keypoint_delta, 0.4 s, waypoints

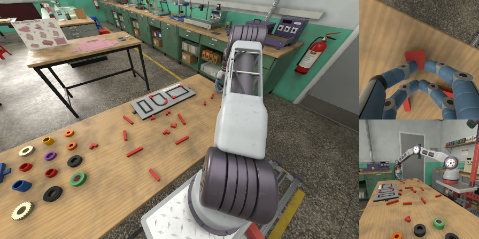R 301 544 802, -2 100 -3, 88 0 -47, 8, tips 19 -9 146, 18 15 146, -18 4 146, -18 -6 146. Base. Head -36 47. Camera 574, 0 74 68, 100 0 0

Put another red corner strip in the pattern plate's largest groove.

R470467498508499496494499503t500509496i500485494m500483491r500517491 B500500500 E501500
